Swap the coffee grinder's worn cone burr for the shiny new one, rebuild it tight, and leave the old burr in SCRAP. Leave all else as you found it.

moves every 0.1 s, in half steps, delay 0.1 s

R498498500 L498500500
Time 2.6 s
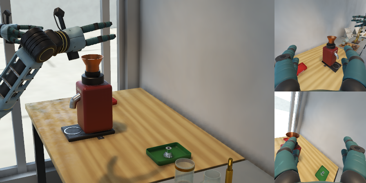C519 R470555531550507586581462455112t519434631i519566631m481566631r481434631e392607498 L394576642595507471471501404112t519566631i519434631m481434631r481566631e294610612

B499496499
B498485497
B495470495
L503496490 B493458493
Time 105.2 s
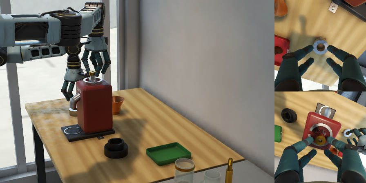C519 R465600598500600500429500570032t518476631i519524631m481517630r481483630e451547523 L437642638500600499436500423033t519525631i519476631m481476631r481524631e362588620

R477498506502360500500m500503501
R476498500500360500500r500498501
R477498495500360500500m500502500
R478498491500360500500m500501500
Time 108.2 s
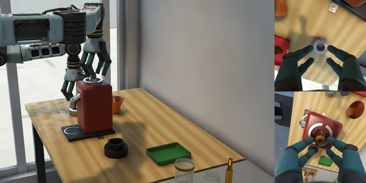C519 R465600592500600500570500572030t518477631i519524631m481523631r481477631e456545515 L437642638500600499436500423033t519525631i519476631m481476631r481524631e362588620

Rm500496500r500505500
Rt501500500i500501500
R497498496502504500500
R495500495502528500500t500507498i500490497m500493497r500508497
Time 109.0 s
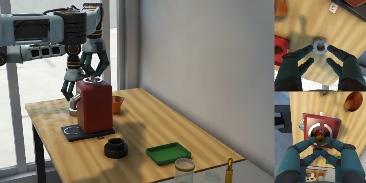C519 R464600591500600500587500549019t519483630i519518630m481506627r481495627e456545514 L437642638500600499436500423033t519525631i519476631m481476631r481524631e362588620

R475498498500644500500t500518493i500473488m500484491r500516491
R476498504500646500500t500520491i500470485m500481488r500519488
R479498507500648500500t500522489i500467482m500478485r500522485
R481498511500648500500t500525488i500464479m500475483r500525483
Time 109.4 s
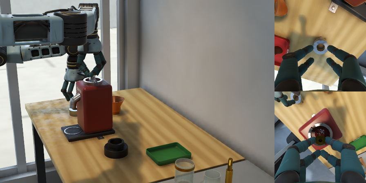C519 R460600591500600500596500472018t519484630i519518631m481506627r481495627e456546514 L437642638500600499436500423033t519525631i519476631m481476631r481524631e362588620

R484498515500648500500t500525487i500464478m500474482r500526482
R489498518500646500500
R493498519500646500500
R497498519500648500500e485508522
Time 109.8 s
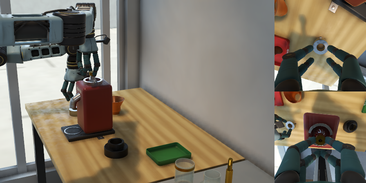C519 R457601593500600499542500409017t519484630i519517630m481505627r481496627e455546517 L437642638500600499436500423033t519525631i519476631m481476631r481524631e362588620

R501498520502648500500e485508524
R507498517500648498500e484508525
R511498517500646498500
R514498512500646498500
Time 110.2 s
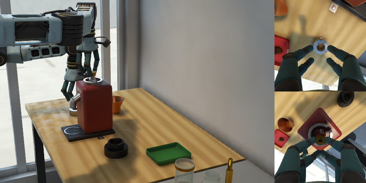C519 R457601597499600500459500409017t519484630i519517630m481505627r481496627e452547520 L437642638500600499436500423033t519525631i519476631m481476631r481524631e362588620

R518498509502646498500
R519498505502648500500
R520498501502648500500
R521498495500648500500
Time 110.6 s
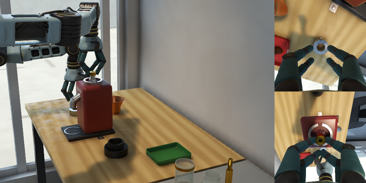C519 R460601600500600500405500470017t519484630i519517630m481505627r481496627e451547523 L437642638500600499436500423033t519525631i519476631m481476631r481524631e362588620

R519498491500646500500
R518498485500646500500
R516498483500644500500
R511498482500630500500
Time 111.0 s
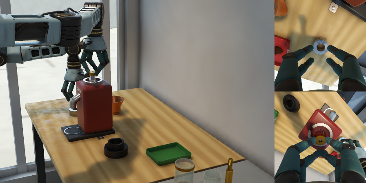C519 R464601599500600500415500552017t519484630i519517630m481505627r481496627e451548523 L437642638500600499436500423033t519525631i519476631m481476631r481524631e362588620

R507498483500610500500
R502498488500572500500
hold
hold
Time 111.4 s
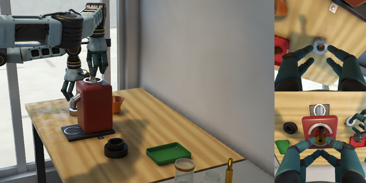C519 R466601597500600501460499592017t519484630i519517630m481505627r481496627e452549521 L437642638500600499436500423033t519525631i519476631m481476631r481524631e362588620

hold
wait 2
Rt500513495i500480491m500486492r500514492
R498498498500498500500t500499500i500499500m500501500r500501500
R496498501500482500500t500498500i500502500m500502500r500498500
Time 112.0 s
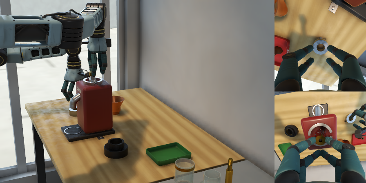C519 R466601596500600501469499595018t519484630i519518631m481506627r481495627e452549520 L437642638500600499436500423033t519525631i519476631m481476631r481524631e362588620

R496498503500462500500t500496500i500504500m500504500r500496500
R493498507500434498500t500494500i500506500m500509501r500488501
R491498509500410498500t500494500i500506500m500512502r500487502
R486498512500388500500t500497501i500502501m500511503r500487503
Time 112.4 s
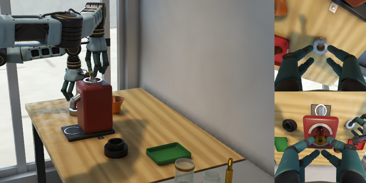C519 R465601597500600500447500585028t519478631i519522631m481512628r481489628e452548521 L437642638500600499436500423033t519525631i519476631m481476631r481524631e362588620

R481500511500374500500m500508502
R479500507500366500500i500499500m500505501r500495501
R478500503500362500500m500503501r500497501
R476498500500360500500m500502501
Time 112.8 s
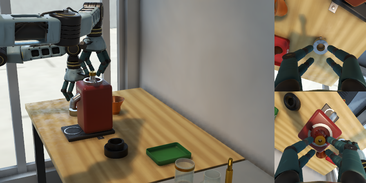C519 R463601599500600500408500538031t519476631i519524631m481521630r481479631e450548523 L437642638500600499436500423033t519525631i519476631m481476631r481524631e362588620

R477498495500360500500
R478498491500360500500m500501500r500499500
R480498487500360500500
R481498483500362500500
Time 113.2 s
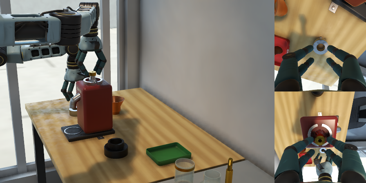C519 R459601599500600500413500450031t519476631i519523631m481523631r481477631e451547523 L437642638500600499436500423033t519525631i519476631m481476631r481524631e362588620

R485498480500362500500
R488498477500360500500
R492498477500360500500
R498500476500360500500
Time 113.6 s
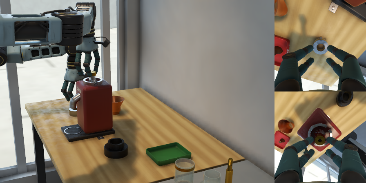C519 R457601596500600500476500403031t519476631i519523631m481523631r481477631e453547520 L437642638500600499436500423033t519525631i519476631m481476631r481524631e362588620

R502500475500362500500
R507500477500360500500
R509498478500360500500
R513498482500360500500
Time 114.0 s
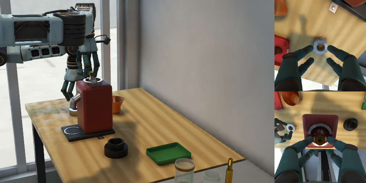C519 R458601592500600500554500416031t519476631i519523631m481523631r481477631e455546516 L437642638500600499436500423033t519525631i519476631m481476631r481524631e362588620

R516498483498360500500
R519500489498360500500
R519500493500360500500
R520498499500362500500
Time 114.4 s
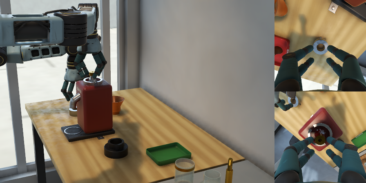C519 R460601590500600500596500471031t519476631i519523631m481523631r481477631e456546514 L437642638500600499436500423033t519525631i519476631m481476631r481524631e362588620

R520498501500364500500
R519498503500376500500
R513498506500396500500
R507498505500432500500
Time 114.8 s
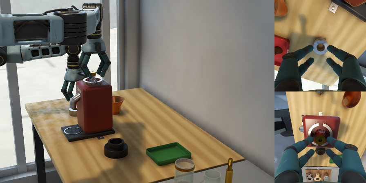C519 R464601591500600500584500554031t519476631i519523631m481523631r481477631e456545514 L437642638500600499436500423033t519525631i519476631m481476631r481524631e362588620

R502498502500464500500
hold
hold
hold
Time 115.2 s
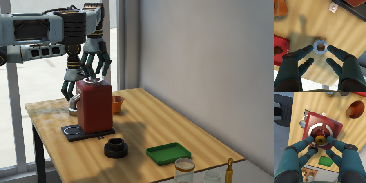C519 R465601592500600500570500571031t519476631i519523631m481523631r481477631e456545515 L437642638500600499436500423033t519525631i519476631m481476631r481524631e362588620

hold
Rt500512500i500489500m500489500r500511500
R498500498500502500500t500507498i500491498m500491498r500509498
Rt500505499i500496500m500497500r500504500
Rt500501499i500501500m500496500r500505500
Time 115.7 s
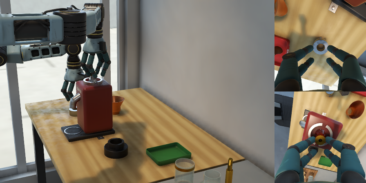C519 R465601592500600500570500571021t519482632i519519631m481517631r481483631e456545515 L437642638500600499436500423033t519525631i519476631m481476631r481524631e362588620

Rt499500500r500503501
R497498496500504500500
R495498495500528500500t500505499i500491498m500494498r500506498
R491498493500558500500t500515494i500476490m500481490r500520490
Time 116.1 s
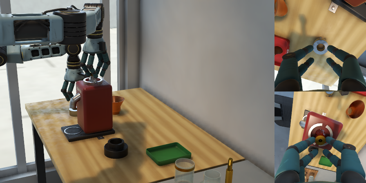C519 R465601591500600500572500570023t518481631i519520631m481514631r481487631e456545515 L437642638500600499436500423033t519525631i519476631m481476631r481524631e362588620

R487500492500594500500t501524488i500464480m500469481r500531480
R480498491500620500500t500525487i500463478m500471481r500529480
R477498493500636500500t500525487i500463478
R475498498500644500500
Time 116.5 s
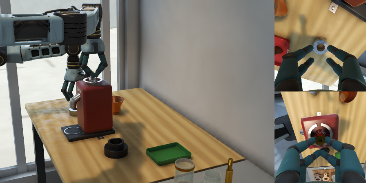C519 R462601590500600500597500523017t518484630i519517631m481505627r481495627e456545514 L437642638500600499436500423033t519525631i519476631m481476631r481524631e362588620

R476498504500646500500
R477498508500648500500
R479498511500648500500
R484498515500648500500
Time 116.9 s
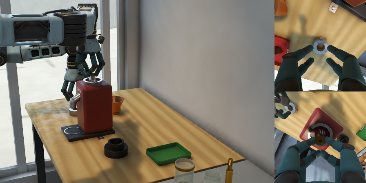C519 R459601591500600500582500443017t518484630i519517631m481505627r481495627e456546514 L437642638500600499436500423033t519525631i519476631m481476631r481524631e362588620

R489498518500648500500
R491498520500648498500
R497498519500646498500
R501498520500646498500
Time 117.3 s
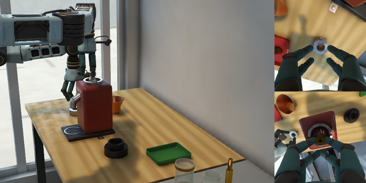C519 R457601595500600499510499401017t518484630i519517631m481505627r481495627e454546518 L437642638500600499436500423033t519525631i519476631m481476631r481524631e362588620

R507498519502646500500
R511498517502648500500
R514498514502648500500e485512522
R518498509500646498500t501524488i499463477e486506516
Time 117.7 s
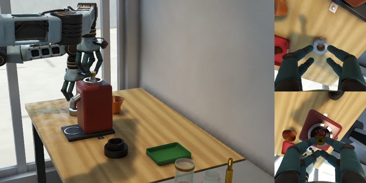C519 R458601598499600500441500419017t518484630i519517631m481505627r481495627e452547521 L437642638500600499436500423033t519525631i519476631m481476631r481524631e362588620

R519498505500646498500e488506516
R520498501500646498500
R522498497500648500500i499463477
R521498491500646500500i499463477
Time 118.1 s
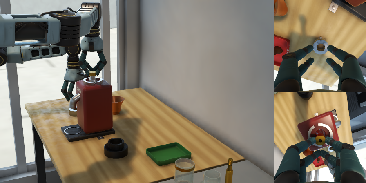C519 R461601600500600500400500491017t518484630i519517631m481505627r481495627e450548524 L437642638500600499436500423033t519525631i519476631m481476631r481524631e362588620

R518498485500646500500i499463477
R516498483500644498500i499463477
R511498482500630498500i499463477
R507498483500610500500i499463477
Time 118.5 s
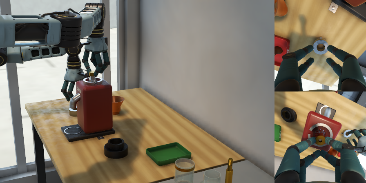C519 R465601598500600500435500576017t518484630i519517631m481505627r481495627e451548523 L437642638500600499436500423033t519525631i519476631m481476631r481524631e362588620

R504498487500572500500i499463477
R501498492500538500500i499463477
Ri499463477
Ri499463477
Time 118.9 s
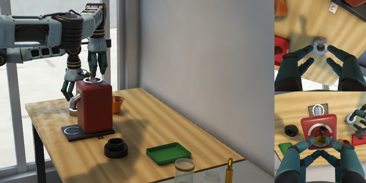C519 R466601596500600500470500595017t519484630i519517631m481505627r481495627e452549521 L437642638500600499436500423033t519525631i519476631m481476631r481524631e362588620

Ri498463477
Ri498463477
Rt500513495i499479491m500486492r500514492
Rt500499500i500499500m500499500r500499500
R498498500500490500500t500498500i500502500m500502500r500498500
R496498503500472500500t500496500i500504500m500504500r500496500
R495498505500448500500t500494500i500506500m500510501r500490501
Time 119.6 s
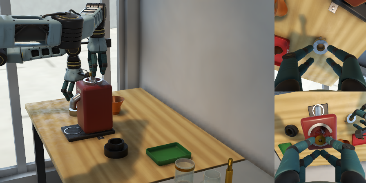C519 R466601597500600500468500595021t518481630i519519631m481507628r481493628e452549521 L437642638500600499436500423033t519525631i519476631m481476631r481524631e362588620

R491498507500422500500t500493500i500506499m500512502r500488502
R487498510500398500500t500497501i500503500m500512503r500488503
R483498511500380500500m500509502r500491502
R481498509500368500500m500506502
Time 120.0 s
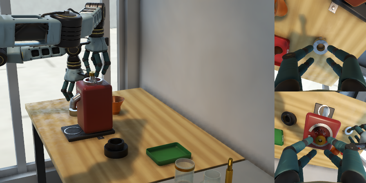C519 R465601598500600500435500576033t518475631i519524631m481517629r481483629e451548522 L437642638500600499436500423033t519525631i519476631m481476631r481524631e362588620

R479500507500362500500t500501500i500499500
R476500504502360500500
R475500498502360500500r500499501
R477498493500360500500
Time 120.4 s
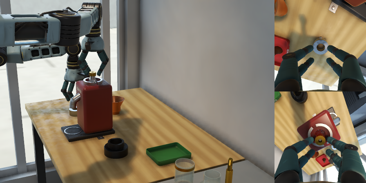C519 R461601600500600500400500499031t518477631i519524631m481523631r481478630e450548524 L437642638500600499436500423033t519525631i519476631m481476631r481524631e362588620

R478498489500360500500
R481498485500362500500
R483498480500362500500
R487498478500360500500
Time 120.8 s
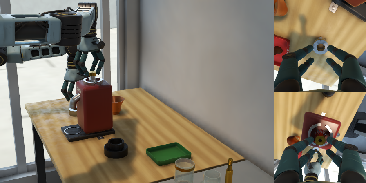C519 R458601598500600500432500427031t518477631i519523631m481523631r481477631e451547522 L437642638500600499436500423033t519525631i519476631m481476631r481524631e362588620

R490498477500360500500
R494498477500360500500
R498500476500360500500
R504500475500360500500
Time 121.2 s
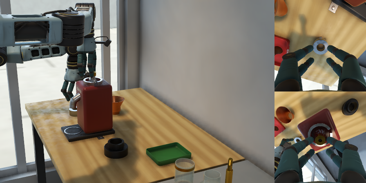C519 R457601595500600500506500400031t518477631i519523631m481523631r481477631e454547518 L437642638500600499436500423033t519525631i519476631m481476631r481524631e362588620

R509500476500360500500
R513498480500360500500
R516498483500362500500
R518498487498362500500
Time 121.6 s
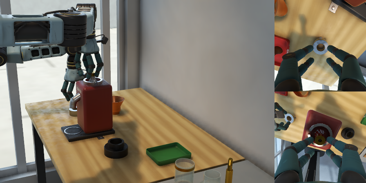C519 R459601591500600500577500436031t518477631i519523631m481523631r481477631e456546515 L437642638500600499436500423033t519525631i519476631m481476631r481524631e362588620

R519500491500360500500
R519500495500360500500
R520498499500360500500
R519498503500368500500
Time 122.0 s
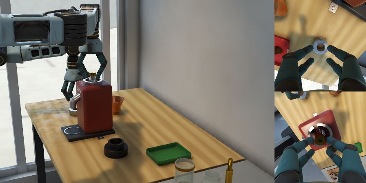C519 R462601590500600500599500511031t518477631i519523631m481523631r481477631e456546514 L437642638500600499436500423033t519525631i519476631m481476631r481524631e362588620

R515498506500384500500
R511498506500414500500
R505498503500450500500
hold
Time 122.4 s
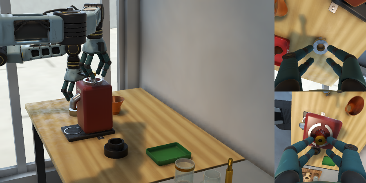C519 R465601592500600500574500567031t518477631i519523631m481523631r481477631e456545515 L437642638500600499436500423033t519525631i519476631m481476631r481524631e362588620

hold
hold
hold
Rt500506500i500495500m500494500r500507500 L495516497t500506500i500494500m500494500r500506500
Rt500505499i500495499m500495499r500506498 L495534497502498500500t500516500i500483500m500483500r500517500
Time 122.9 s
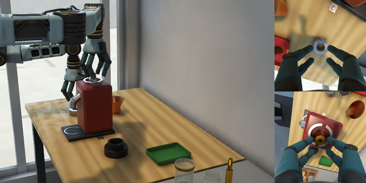C519 R465601592500600500571500571031t518477631i519523631m481523631r481477631e456545515 L437642638500600499436500423033t519525631i519476631m481476631r481524631e362588620

Rt500516494i500477491m500476490r500524490 L495548497r500516500
Rt500505500i500496500m500495500r500505500 L495554497
Rt500498501i500502501 L496550499
R497498496500504500500t500499501i500500501m500504504r500495504 L496540499t500502500
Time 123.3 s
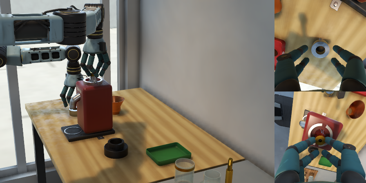C519 R465601592500600500571500571019t518483630i519518630m481508627r481492627e456545515 L436649638500600500437500423062t519539631i519461631m481461631r481539631e362589619

R495500495500526500500t500515494i500476490m500482492r500518491 L498524498
R491500493500556500500t500528484i500459473m500463473r500537473
R486500490500590498500t500534477i500452460m500458461r500542461
R480498491500616498500t500533478i500453461m500464465r500536465
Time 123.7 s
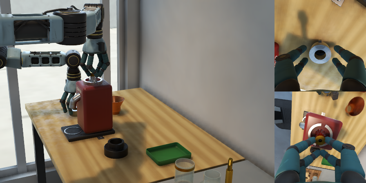C519 R464601591500600500579500561017t518483630i519517630m481505628r481495627e456545515 L436654638500600500437500423066t519541631i519459631m481459631r481541631e362590617

R479498493500630500500t500534478i500453460m500463465r500537465
R477498497502638500500t500533479
R478498501502640500500
R479498505500640500500
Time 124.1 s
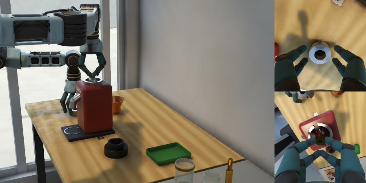C519 R462601590500600500600500506016t518484629i519517630m481505627r481496627e456546514 L436654638500600500437500423066t519541631i519459631m481459631r481541631e362590617

R481498509500640502500
R484498513500640502500
R486498516502640500500
R491498518500642500500
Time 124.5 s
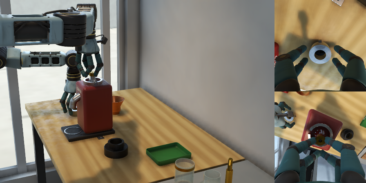C519 R458601592500600499566500425016t518484629i519517630m481505627r481496627e455546515 L436654638500600500437500423066t519541631i519459631m481459631r481541631e362590617

R495498519500642500500
R499498518500640500500
R503498518502640498500
R507498517502640498500
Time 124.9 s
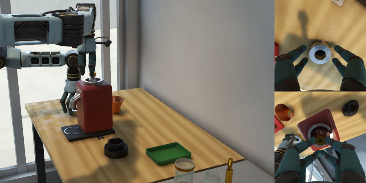C519 R457601596499600499491499400016t518485629i519517630m481505627r481496627e453547519 L436654638500600500437500423066t519541631i519459631m481459631r481541631e362590617

R510498515502640498500
R514498512500640500500
R517498507500640500500
R519498505500638500500
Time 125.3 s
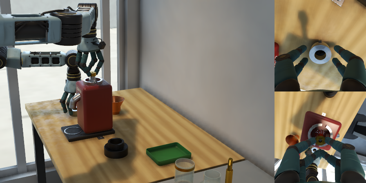C519 R459601599500600500422500438016t518484629i519517630m481505627r481496627e451547522 L436654638500600500437500423066t519541631i519459631m481459631r481541631e362590617

R518498501502626498500
R514498498502606498500
R510498497500570498500
R504498497500536500500
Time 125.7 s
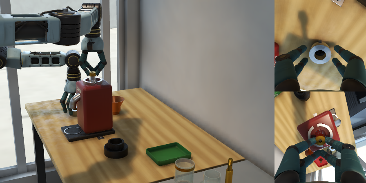C519 R462601600500600500400500506016t517484629i519517630m481505627r481496627e450547524 L436654638500600500437500423066t519541631i519459631m481459631r481541631e362590617

hold
hold
hold
hold
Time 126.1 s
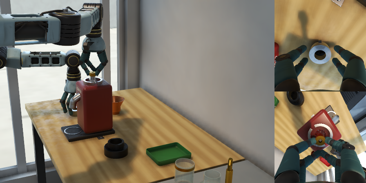C519 R463601599499600500402499521016t517484629i519517630m481505627r481496627e450547524 L436654638500600500437500423066t519541631i519459631m481459631r481541631e362590617

hold
Rt502533480i499452459 L500498498
L499498496
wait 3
R501498496500524498500
